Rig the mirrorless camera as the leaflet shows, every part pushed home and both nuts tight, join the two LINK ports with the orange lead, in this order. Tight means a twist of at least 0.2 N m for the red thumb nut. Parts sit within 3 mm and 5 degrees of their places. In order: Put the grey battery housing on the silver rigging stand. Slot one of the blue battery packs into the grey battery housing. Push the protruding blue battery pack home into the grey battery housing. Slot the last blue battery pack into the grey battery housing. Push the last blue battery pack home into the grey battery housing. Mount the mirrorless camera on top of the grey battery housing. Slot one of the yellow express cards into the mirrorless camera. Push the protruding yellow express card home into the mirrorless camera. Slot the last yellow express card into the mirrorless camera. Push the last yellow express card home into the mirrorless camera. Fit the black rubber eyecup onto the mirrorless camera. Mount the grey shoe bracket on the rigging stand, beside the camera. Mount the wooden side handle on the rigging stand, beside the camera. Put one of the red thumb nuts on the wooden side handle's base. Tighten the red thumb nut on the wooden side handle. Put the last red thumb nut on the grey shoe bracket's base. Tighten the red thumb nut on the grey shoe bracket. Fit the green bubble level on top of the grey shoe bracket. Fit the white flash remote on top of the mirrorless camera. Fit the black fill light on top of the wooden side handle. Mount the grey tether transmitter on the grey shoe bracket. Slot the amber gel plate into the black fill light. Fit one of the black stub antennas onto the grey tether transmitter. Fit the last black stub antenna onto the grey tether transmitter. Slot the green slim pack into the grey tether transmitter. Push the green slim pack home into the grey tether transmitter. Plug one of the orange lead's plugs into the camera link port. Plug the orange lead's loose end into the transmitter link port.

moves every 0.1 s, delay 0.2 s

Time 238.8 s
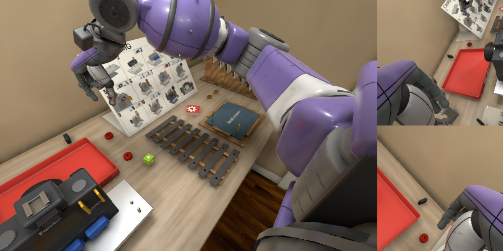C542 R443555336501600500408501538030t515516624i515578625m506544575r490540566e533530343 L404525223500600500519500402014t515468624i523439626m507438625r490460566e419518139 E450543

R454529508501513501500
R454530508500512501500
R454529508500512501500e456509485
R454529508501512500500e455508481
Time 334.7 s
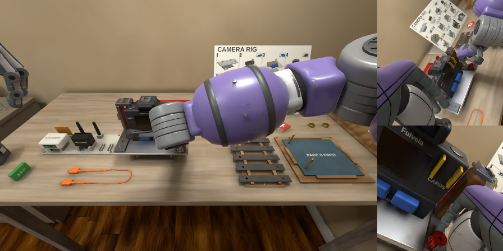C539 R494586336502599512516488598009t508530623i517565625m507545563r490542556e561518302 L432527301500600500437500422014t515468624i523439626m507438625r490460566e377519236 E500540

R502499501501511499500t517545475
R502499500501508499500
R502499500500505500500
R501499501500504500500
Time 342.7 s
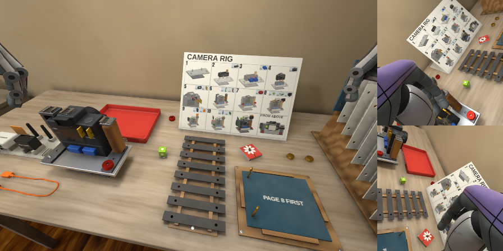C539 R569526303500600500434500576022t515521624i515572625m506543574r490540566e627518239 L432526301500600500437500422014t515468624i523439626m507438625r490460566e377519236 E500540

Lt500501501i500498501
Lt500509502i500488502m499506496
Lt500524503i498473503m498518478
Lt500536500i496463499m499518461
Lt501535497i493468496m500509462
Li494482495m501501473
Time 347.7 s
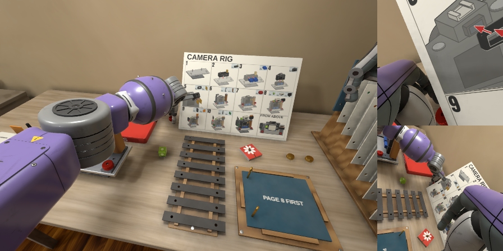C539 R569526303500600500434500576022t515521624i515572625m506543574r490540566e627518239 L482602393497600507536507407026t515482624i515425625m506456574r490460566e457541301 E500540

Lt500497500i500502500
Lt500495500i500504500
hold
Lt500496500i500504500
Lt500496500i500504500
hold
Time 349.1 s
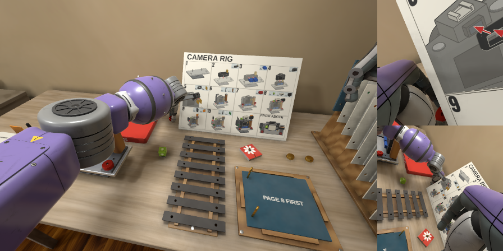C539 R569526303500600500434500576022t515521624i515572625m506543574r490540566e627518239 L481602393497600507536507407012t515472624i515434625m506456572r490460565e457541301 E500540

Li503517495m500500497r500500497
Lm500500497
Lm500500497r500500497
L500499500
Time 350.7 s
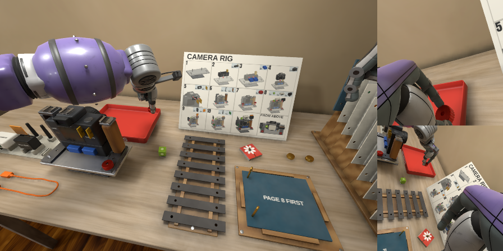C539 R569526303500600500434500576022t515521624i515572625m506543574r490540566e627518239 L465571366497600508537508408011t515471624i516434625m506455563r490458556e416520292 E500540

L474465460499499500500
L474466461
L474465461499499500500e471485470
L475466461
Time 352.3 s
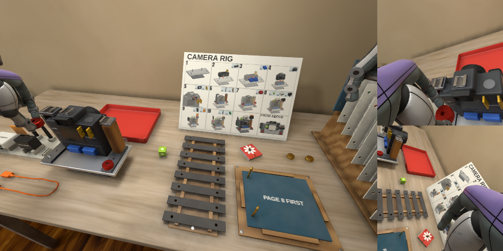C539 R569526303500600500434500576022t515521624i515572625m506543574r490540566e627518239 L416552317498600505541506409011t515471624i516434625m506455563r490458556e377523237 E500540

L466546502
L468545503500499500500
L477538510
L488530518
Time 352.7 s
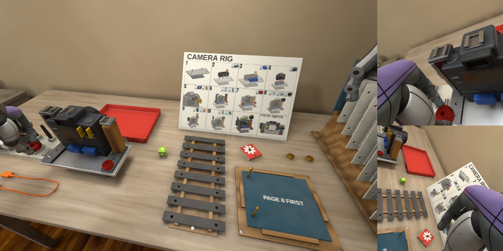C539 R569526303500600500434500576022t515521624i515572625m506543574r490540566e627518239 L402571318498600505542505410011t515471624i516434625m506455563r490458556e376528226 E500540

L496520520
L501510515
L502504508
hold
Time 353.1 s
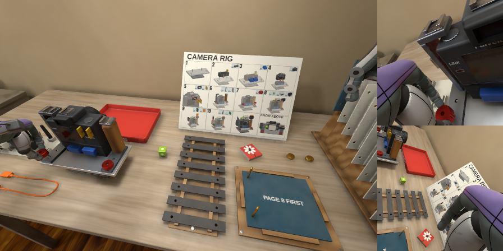C539 R569526303500600500434500576022t515521624i515572625m506543574r490540566e627518239 L399581324498600505542505410011t515471624i516434625m506455563r490458556e376528231 E500540

L500500500
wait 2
L500500500
L500501500
L500503500
L500504500
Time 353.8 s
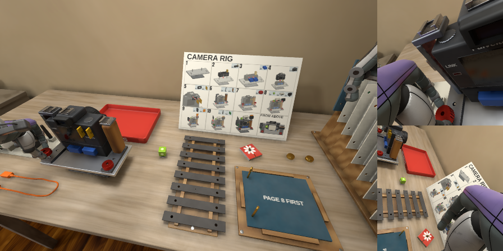C539 R569526303500600500434500576022t515521624i515572625m506543574r490540566e627518239 L399581325498600505543506410011t515471624i516434625m506455563r490458556e376529232 E500540

L500503500
L500503500
L500503500
L500504500
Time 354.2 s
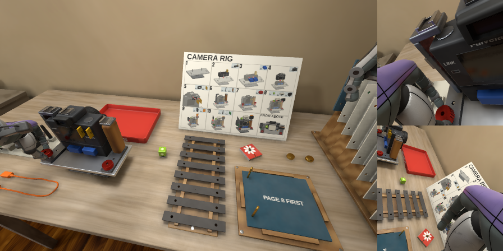C539 R569526303500600500434500576022t515521624i515572625m506543574r490540566e627518239 L399582325498600505543506410011t515471624i516434625m506455563r490458556e376529232 E500540

hold
hold
hold
hold
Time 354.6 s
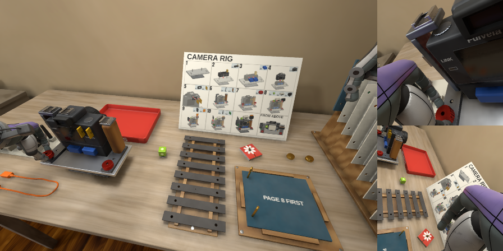C539 R569526303500600500434500576022t515521624i515572625m506543574r490540566e627518239 L399584325498600505543506410012t516471624i516434625m506455563r490458556e376529232 E500540

hold
hold
L499499500
hold
hold
L499500500
L499501499
L499502499
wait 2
L499501500500507500500
L499501500499515500500
L499501499499519500500
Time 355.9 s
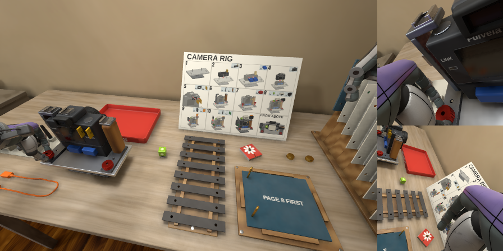C539 R569526303500600500434500576022t515521624i515572625m506543574r490540566e627518239 L399584325498600506542506409012t516471624i516435625m506455563r490458556e376529231 E500540

L499501499500520500500
L499501499500520500500
L499501499500520500500
L499502499500520500500
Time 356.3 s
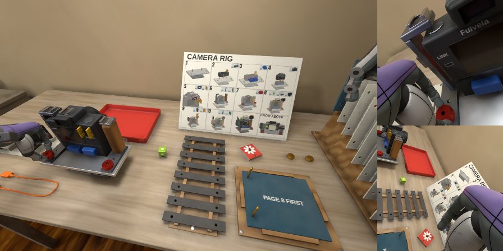C539 R569526303500600500434500576022t515521624i515572625m506543574r490540566e627518239 L399584325499600506517506402011t517471624i516435625m506455563r490458556e376529227 E500540

L499501499500520500500
L499501499500520500500
L498501499500519500500
L498501499500520500500
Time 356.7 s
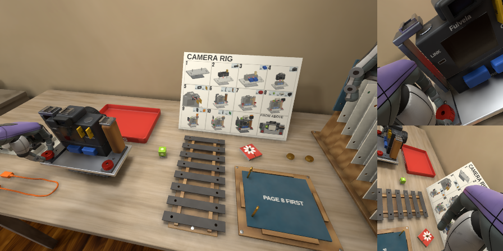C539 R569526303500600500434500576022t515521624i515572625m506543574r490540566e627518239 L399584325500600506488506401011t517471624i516434625m506455563r490458556e376529226 E500540

L499501500499519500500
L499501500500512499500t498484495r500499500
Li503519494
L499501499500501500500
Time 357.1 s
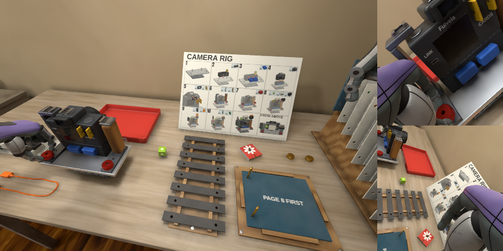C539 R569526303500600500434500576022t515521624i515572625m506543574r490540566e627518239 L398584325502600505463505407011t517470624i515434625m506455563r490458556e376529228 E500540

hold
hold
Lt498488496i501514496
Lt499496499i500505499
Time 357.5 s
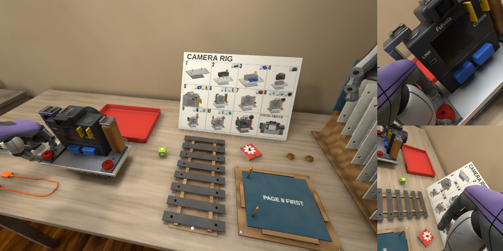C539 R569526303500600500434500576022t515521624i515572625m506543574r490540566e627518239 L398584325502600505461506408012t517471624i515433625m506455563r490457556e376529228 E500540

Lt500501500i500499500
Lt500501500i501499500
Lt500502500i501499500
Lt500503500i500499500
Lt500507500i500495500m500500502r500501502
Lt499508500i499493500m500501506r500501505
Lr500501505
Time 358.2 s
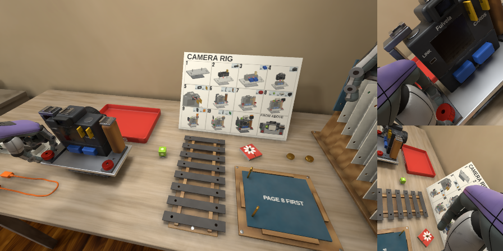C539 R569526303500600500434500576022t515521624i515572625m506543574r490540566e627518239 L398584325502600505461506408016t517474624i516430626m506455563r490457556e376529228 E500540

Li499499500m500500506r500501505
Lt499501500m500500506r500501505
Lr500501504
Lr500501503
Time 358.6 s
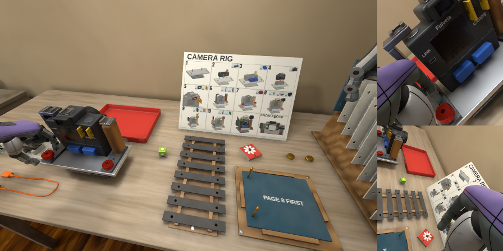C539 R569526303500600500434500576022t515521624i515572625m506543574r490540566e627518239 L398584325502600505461506408025t516480624i515425626m506456570r490458562e376529228 E500540

Lm500500501r500501502
L500500500500499500500m500500501
L500500500500494500500
L500501500501487500500
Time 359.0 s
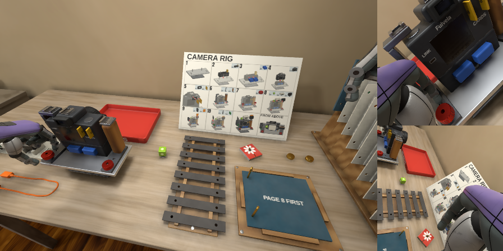C539 R569526303500600500434500576022t515521624i515572625m506543574r490540566e627518239 L398584325502600505462506408025t515481624i515425626m506456574r490460566e376529228 E500540

L501501500502480500500
L501501500502475500500
L501501500502472500500
L501501500503471500500
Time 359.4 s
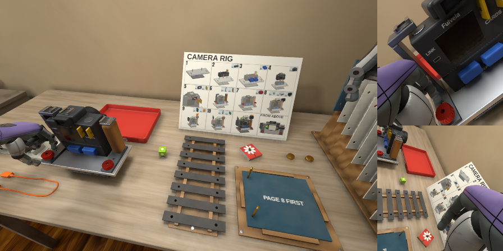C539 R569526303500600500434500576022t515521624i515572625m506543574r490540566e627518240 L398584325500600507487507401025t515481624i515425626m506457574r490460566e376529226 E500540

L501500500503471500500
L501500501503472500500
L500500501503477500500
L500500501502484500500
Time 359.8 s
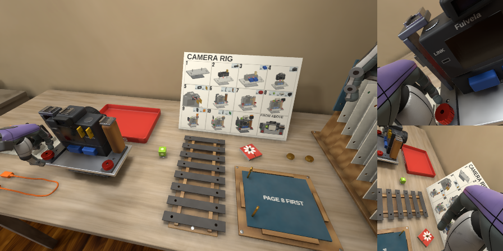C539 R569526303500600500434500576022t515521624i515572625m506543574r490540566e627518240 L399585325497599510527511404025t515481624i515425626m506457574r490460566e376529228 E500540

L500500500501492500500
hold
hold
hold
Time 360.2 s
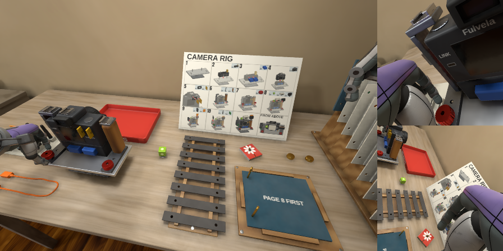C539 R569526303500600500434500576022t515521624i515572625m506543574r490540566e627518239 L399585325495599512540513409025t515481624i515425626m506457574r490460566e376529230 E500540

hold
L500501500
L501501500
hold
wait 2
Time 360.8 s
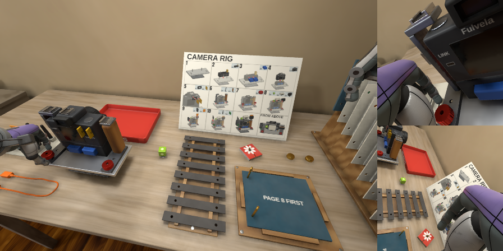C539 R569526303500600500434500576022t515521624i515572625m506543574r490540566e627518239 L399585325495599512540513409025t515481624i515425626m506457574r490460566e376529230 E500540

L501500492
L503500485
L508500487
L513500495
L516500496i501507499
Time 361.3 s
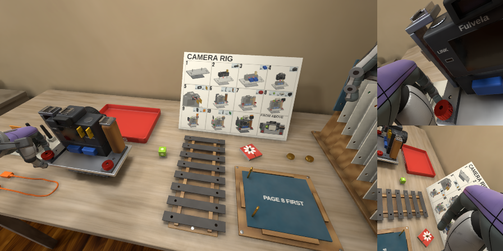C539 R569526303500600500434500576022t515521624i515572625m506543574r490540566e627518239 L400585321495599512540513409027t515481624i515421626m506456574r490460566e376529227 E500540

L516500494i502511499
L512500490i502515499
L505500488i501517498
L496500489i500514498
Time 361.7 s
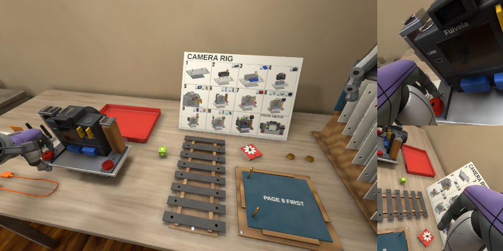C539 R569526303500600500434501576022t515521624i515572625m506543574r490540566e627518239 L405585320495599512540513409029t515481624i516417626m506456574r490460566e376529228 E500540

L490501492i499508499
L486501495
L483501498i498500500
L483500502i498495501
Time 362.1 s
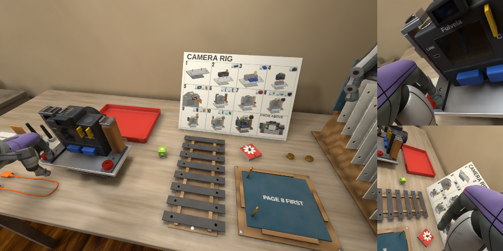C539 R569526303500600500434500576022t515521624i515572625m506543574r490540566e627518239 L404585316495599512540513409020t515481624i516434624m506456574r490460566e376529224 E500540

L484500506i498492501
L490501509i498489502
L496501511i499487502
L504501511i499488502
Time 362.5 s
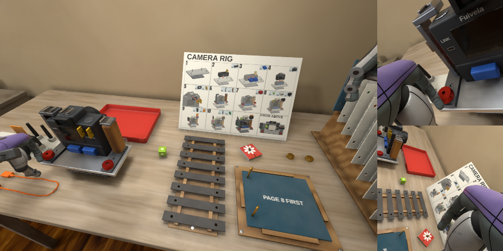C539 R569526303500600500434500576022t515521624i515572625m506543574r490540566e627518240 L398585317495599512540513409020t515481624i515436623m506456574r490460566e376528222 E500540

L509500509500500500500i500490501
L514500506
L518500503
L518499499i502503500
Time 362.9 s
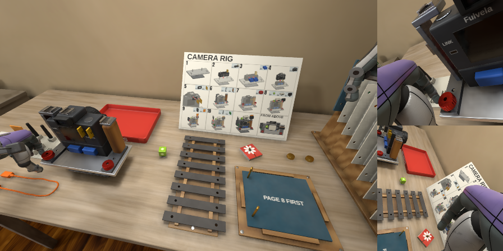C539 R569526303500600500434501576022t515521624i515572625m506543574r490540566e627518239 L399585320495599512541513410027t515481624i513421626m506456574r490460566e376529227 E500540

L517499495i502507500
L511500491i502512500
L505500489i501514500
L497500489i500515499
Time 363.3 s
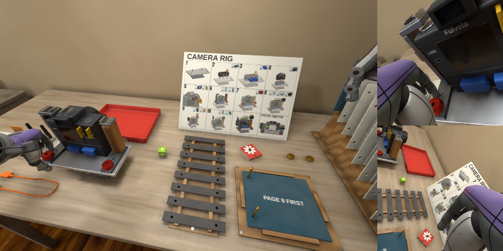C539 R569526303500600500434501576022t515521624i515572625m506543574r490540566e627518239 L405585320495599512540513409031t515481624i515414626m506456574r490460566e376529228 E500540

L490501491i499513499
L484501493i499509498
L481501497i498503499
L482501502i498497500
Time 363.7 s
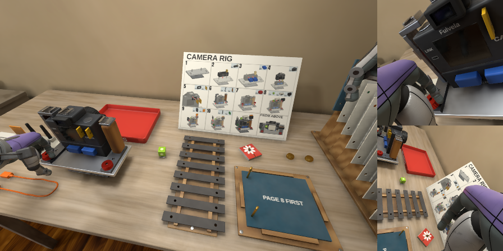C539 R569526303500600500434500576022t515521624i515572625m506543574r490540566e626518240 L404585316495599512539513409022t515481624i517432625m506456574r490460566e376528224 E500540

L485501506i498494501
L490501509i498490502
L495501511i498488502
L503500511i498488502
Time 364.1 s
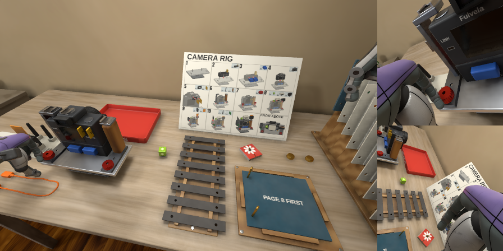C539 R569526303500600500434500576022t515521624i515572625m506543574r490540566e627518240 L398585317495599512540513409019t515481624i516436623m506456574r490460566e376528222 E500540

L509500510i499490501
L515500506i500494501
L518500503i501498500
L518499498i502503500
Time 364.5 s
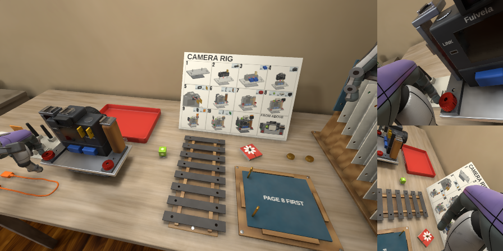C539 R569526303500600500434501576022t515521624i515572625m506543574r490540566e627518239 L399585320495599512541513410027t515480624i513421626m506456574r490460566e376529227 E500540

L516499495i503508500
L511500491i502512500
L506500489i501515499
L498500489i500516499
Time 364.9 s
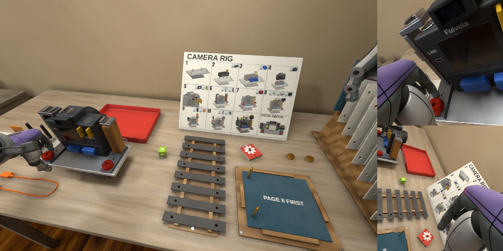C539 R569526303500600500434501576022t515521624i515572625m506543574r490540566e627518239 L405585320495599512540513409031t515481624i515414626m506456574r490460566e376529228 E500540

L490501490i499514498
L484501493i499509499
L481501497i498502499
L484500503i499498501
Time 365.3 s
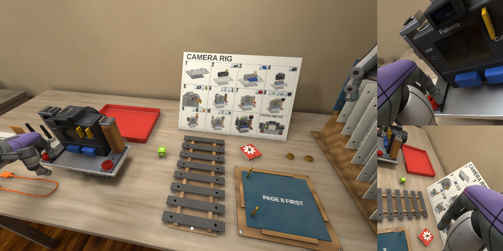C539 R569526303500600500434500576022t515521624i515572625m506543574r490540566e627518240 L404585316495599512540513409021t515481624i517433624m506456574r490460566e376528224 E500540

L485501506i498494501
L491500509i498491502
L496500510i498488502
L504500510i499490501
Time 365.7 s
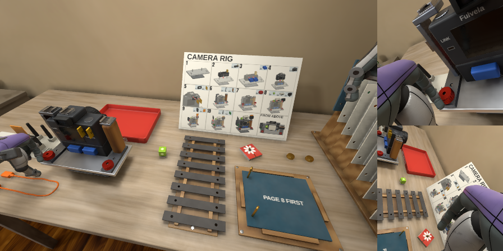C539 R569526303500600500434500576022t515521624i515572625m506543574r490540566e627518240 L398585317495599512540513409020t515481624i516436624m506456574r490460566e376528223 E500540

L509500509i499491501
L515500506i500494500
L518500503
L519500498i502503500
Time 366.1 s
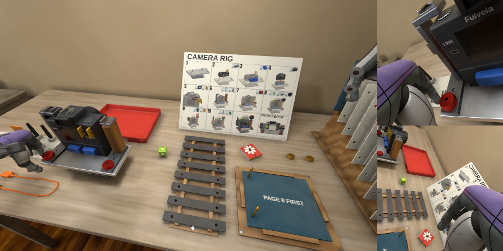C539 R569526303500600500434501576022t515521624i515572625m506543574r490540566e627518239 L399585320495599512541513410027t515481624i513421626m506456574r490460566e376529227 E500540

L517499494i503508500
L512499491i503512500
L505500489i501515500
L497501489i500515499
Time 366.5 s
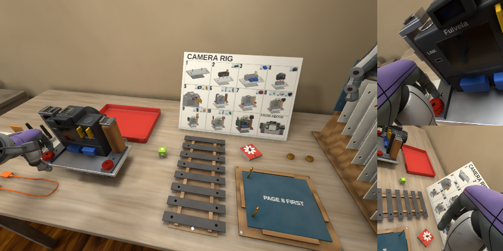C539 R569526303500600500434501576022t515521624i515572625m506543574r490540566e627518239 L405585320495599512540513409031t515481624i515414626m506456574r490460566e376529228 E500540

L490502490i499513499
L484502493i499509499
L481503496i498502499
L483502501i498498500
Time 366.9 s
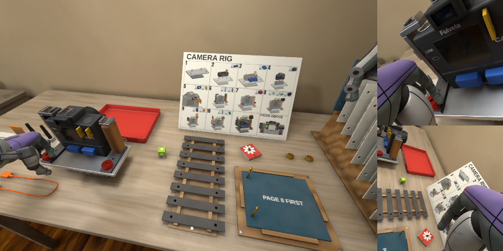C539 R569526303500600500434500576022t515521624i515572625m506543574r490540566e626518240 L404584317495599513539514409022t515481624i517433625m506456574r490460566e375528224 E500540

L485501505i498493501
L491500509i498491502
L496500510i498489502
L504500511i498490501
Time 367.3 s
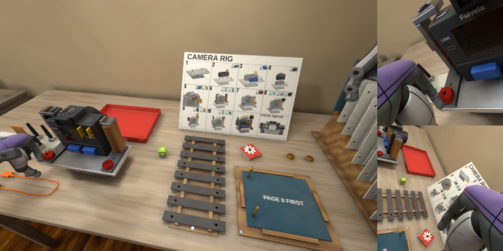C539 R569526303500600500434500576022t515521624i515572625m506543574r490540566e627518240 L398585317495599512540513409020t515481624i516436624m506456574r490460566e376527223 E500540

L509500509i499491501
L515499506i500494500
L518499502
L519500498i502503500
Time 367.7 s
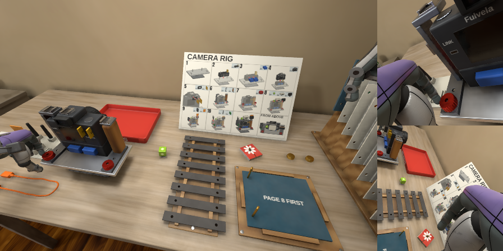C539 R569526303500600500434501576022t515521624i515572625m506543574r490540566e627518239 L399585321495599512541513410027t515481624i513422626m506456574r490460566e376529227 E500540

L516500494i502507500
L511500491i503511500
L506501489i502514500
Li501515499
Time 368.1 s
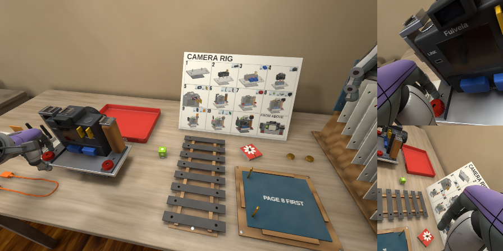C539 R569526303500600500434501576022t515521624i515572625m506543574r490540566e627518239 L405585320495599512540513409030t515481624i514415626m506456574r490460566e376529228 E500540

L500503495i500515499
Li499511498
Li499505499
L500500499i499497500
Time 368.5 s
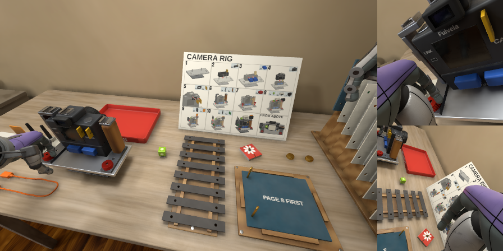C539 R569526303500600500434500576022t515521624i515572625m506543574r490540566e627518239 L406585318495599512540513409023t515481624i516430625m506456574r490460566e376529227 E500540

L498500498i499494501
L496500497
L494500497i499494501
L493500497i499494501
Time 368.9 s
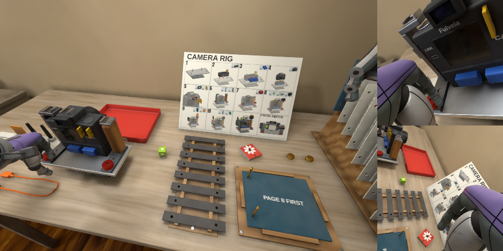C539 R569526303500600500434500576022t515521624i515572625m506543574r490540566e627518239 L406585317495599512540513409022t515481624i516431625m506456574r490460566e376528226 E500540

L492500498i499493501
L491500499i498491501
L491500500i498490501
L491500501i497488501
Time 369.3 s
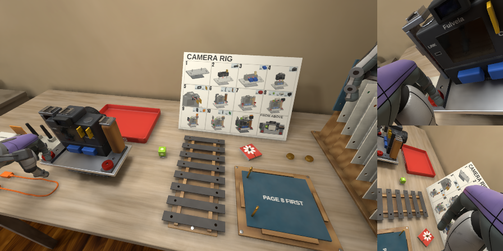C539 R569526303500600500434500576022t515521624i515572625m506543574r490540566e627518240 L404585316495599512540513409022t515481624i516431625m506456574r490460566e376528224 E500540

L490500502i497487501
L489500502i497485501
L489500503i496483501
L489500505i496481501
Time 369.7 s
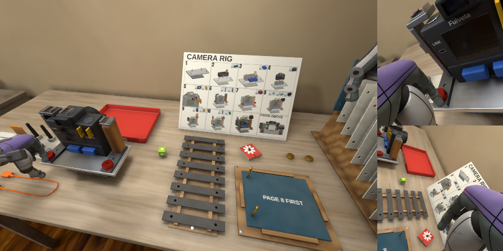C539 R569526303500600500434500576022t515521624i515572625m506543574r490540566e626518240 L402585316496599512539513409021t515481624i517433624m506456574r490460566e375527223 E500540

L489500506i496479501
L490500507i496476501
L492500508i495474501
L492500510i495471501
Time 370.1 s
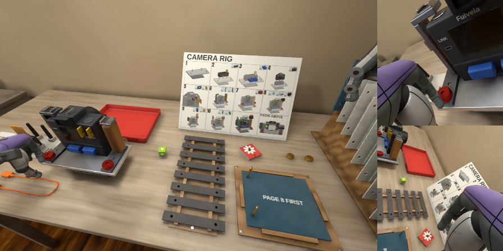C539 R569526303500600500434500576022t515521624i515572625m506543574r490540566e627518240 L400585316496599511540512409020t515481624i516436624m506456574r490460566e376527222 E500540

L493500511i495468501
L500501500500500500500i495465500
Li500490499
Li503514501
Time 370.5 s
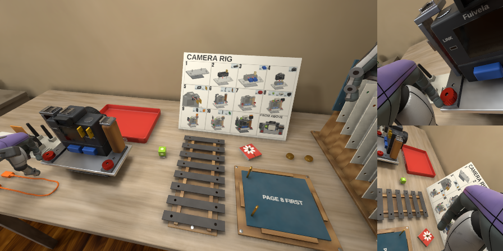C539 R569526303500600500434500576022t515521624i515572625m506543574r490540566e627518240 L398585318495599512540513409032t515480624i512411625m506456574r490460566e376527223 E500540

Li503519501
Li502516500
Li502515500
L501500500i503514500
